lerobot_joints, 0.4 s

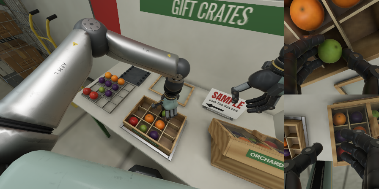R joints 150 51 -133 119 -81 34 -108, 438 -312 276, -1 0 -100, -26 -97 0, 30, tips 0 -24 144, 23 23 146, 0 23 146, -23 23 146. L joints 104 2 -111 94 -67 13 35, 468 -53 68, -2 -1 -100, 84 54 -2, 40, tips 0 27 144, 23 -20 145, 0 -31 147, -23 -21 145. Torso joints 736. Base. Camera 131 13 609, 63 13 -77, 20 -98 0
{"right_j1.pos": 150.2, "right_j2.pos": 50.7, "right_j3.pos": -133.3, "right_j4.pos": 119.0, "right_j5.pos": -80.9, "right_j6.pos": 34.0, "right_j7.pos": -108.1, "right_grip.pos": 23, "right_thumb_x.pos": 0.0, "right_thumb_y.pos": -24.5, "right_thumb_z.pos": 144.4, "right_index_x.pos": 23.0, "right_index_y.pos": 22.8, "right_index_z.pos": 146.3, "right_middle_x.pos": 0.0, "right_middle_y.pos": 22.8, "right_middle_z.pos": 146.3, "right_ring_x.pos": -23.0, "right_ring_y.pos": 22.8, "right_ring_z.pos": 146.3, "left_j1.pos": 103.9, "left_j2.pos": 1.6, "left_j3.pos": -111.2, "left_j4.pos": 94.4, "left_j5.pos": -67.3, "left_j6.pos": 13.2, "left_j7.pos": 35.3, "left_grip.pos": 32, "left_thumb_x.pos": 0.0, "left_thumb_y.pos": 26.5, "left_thumb_z.pos": 144.4, "left_index_x.pos": 23.0, "left_index_y.pos": -20.0, "left_index_z.pos": 145.5, "left_middle_x.pos": 0.0, "left_middle_y.pos": -31.3, "left_middle_z.pos": 147.3, "left_ring_x.pos": -23.0, "left_ring_y.pos": -21.1, "left_ring_z.pos": 145.0, "t1.pos": 736.4, "forward.pos": 0.0, "left.pos": 0.0, "turn_left.pos": 0.0}

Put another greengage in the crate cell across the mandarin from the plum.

{"right_j1.pos": 150.2, "right_j2.pos": 50.6, "right_j3.pos": -133.3, "right_j4.pos": 119.0, "right_j5.pos": -80.9, "right_j6.pos": 34.0, "right_j7.pos": -108.1, "right_grip.pos": 24, "right_thumb_x.pos": 0.0, "right_thumb_y.pos": -24.9, "right_thumb_z.pos": 144.5, "right_index_x.pos": 23.0, "right_index_y.pos": 23.2, "right_index_z.pos": 146.4, "right_middle_x.pos": 0.0, "right_middle_y.pos": 23.2, "right_middle_z.pos": 146.4, "right_ring_x.pos": -23.0, "right_ring_y.pos": 23.2, "right_ring_z.pos": 146.4, "left_j1.pos": 106.9, "left_j2.pos": 3.7, "left_j3.pos": -108.9, "left_j4.pos": 96.4, "left_j5.pos": -69.5, "left_j6.pos": 15.8, "left_j7.pos": 35.2, "left_grip.pos": 45, "left_thumb_x.pos": 0.0, "left_thumb_y.pos": 37.3, "left_thumb_z.pos": 144.4, "left_index_x.pos": 23.0, "left_index_y.pos": -34.5, "left_index_z.pos": 146.5, "left_middle_x.pos": 0.0, "left_middle_y.pos": -39.5, "left_middle_z.pos": 146.8, "left_ring_x.pos": -23.0, "left_ring_y.pos": -34.6, "left_ring_z.pos": 146.0, "t1.pos": 736.3, "forward.pos": 0.0, "left.pos": 0.0, "turn_left.pos": 0.0}
